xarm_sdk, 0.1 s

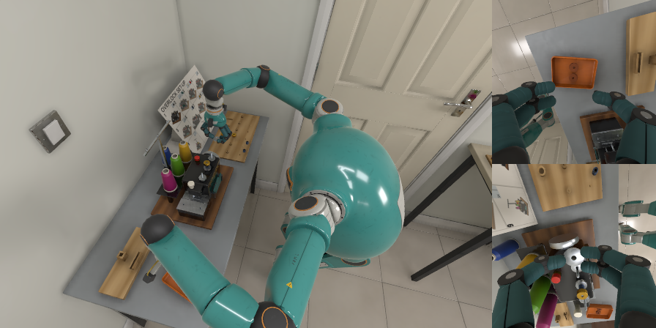R 501 -81 205, 0 -1 -100, -100 8 0, 19, tips 0 -20 130, 12 16 131, -12 16 130. L 422 433 170, 1 1 -100, 98 -21 0, 50, tips 0 34 131, 12 -33 132, -12 -33 132. Base. Camera 179 618 918, 17 -64 -75, -95 -30 4
right.set_servo_cartesian([500.5, -81.0, 204.8, -179.9, -0.5, -94.6])
right.set_gripper_position(127)
right.move_thumb(0.0, -19.8, 129.8)
right.move_index(11.5, 16.4, 130.6)
right.move_middle(-11.5, 16.1, 130.4)
left.set_servo_cartesian([422.1, 432.9, 170.0, 179.8, -0.5, 77.6])
left.set_gripper_position(334)
left.move_thumb(0.0, 33.9, 130.6)
left.move_index(11.5, -32.9, 131.6)
left.move_middle(-11.5, -32.7, 132.0)
base.move(0.0, 0.0, 0.0)

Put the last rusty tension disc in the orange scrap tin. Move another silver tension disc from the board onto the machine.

right.set_servo_cartesian([501.2, -34.9, 209.4, -179.6, -0.2, -96.6])
right.set_gripper_position(30)
right.move_thumb(0.0, -16.1, 128.2)
right.move_index(11.5, 12.7, 129.0)
right.move_middle(-11.5, 14.4, 129.5)
left.set_servo_cartesian([422.1, 432.9, 170.2, 179.7, -0.5, 77.6])
left.set_gripper_position(333)
left.move_thumb(0.0, 33.8, 130.6)
left.move_index(11.5, -32.9, 131.3)
left.move_middle(-11.5, -32.4, 131.3)
base.move(0.0, -0.1, 0.0)
